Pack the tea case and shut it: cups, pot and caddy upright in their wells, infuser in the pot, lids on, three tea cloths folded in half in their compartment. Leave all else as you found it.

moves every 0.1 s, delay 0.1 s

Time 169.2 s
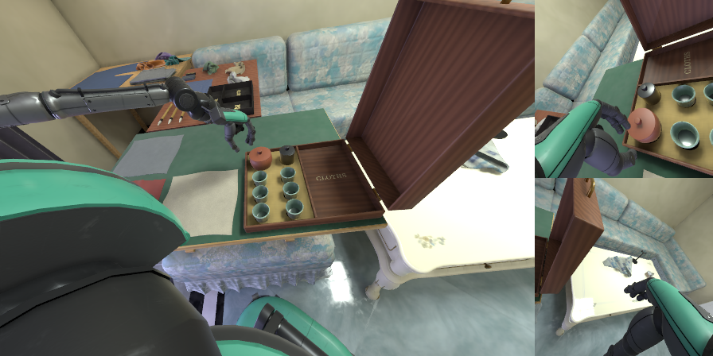C549 R597529267500600500556500583096t515488623i521606624m504606625r487607622l472604602e616533188 L468586360500600500428500430032t515477624i524430626m507430625r490459566l479461559e389517290 E535540

L499500500
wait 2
Rr500499500
Ri501500500m501500500r500480501l501492504
Ri502500500m502500500r501448487l503463506
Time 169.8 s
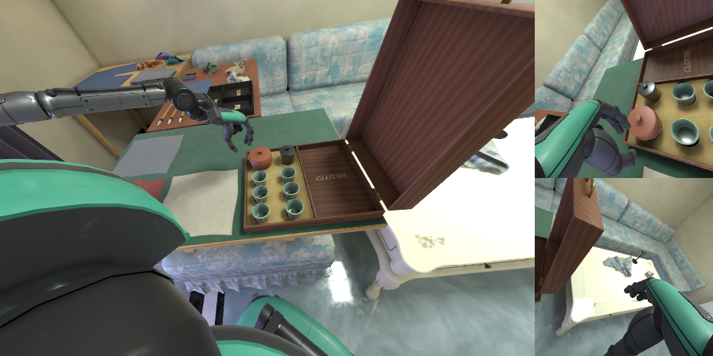C549 R597529267500600500556500583096t515488623i521606624m504606625r487606622l472604602e616533188 L467586360500600500428500430032t515477624i524430626m507430625r490459566l479461559e389517289 E535540

Rr502437457l507439486
Ri502500500r502457447l506446461
Rr502485460l505472455
Rr501498486l501496473
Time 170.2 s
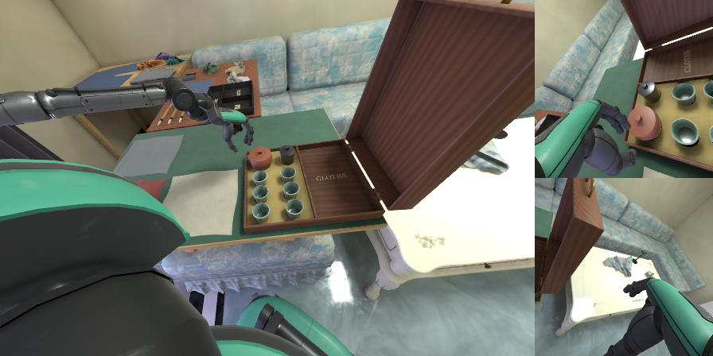C549 R597529267500600500556500583096t515488623i523605624m506606625r489541584l478544591e616533188 L467586360500600500428500430032t515477624i524430626m507430625r490459566l479461559e389517289 E535540

Rr500500498l500500491
R499501500i500499501r500500497l500501495
R496505502t500502501m500498500r500500498l500500498e500498497 L494498498500498500500
R493510504500499500500i500495501m500497500r500501497l500500497e500497494 L487497497500495500500t500501500i500499499m500499500
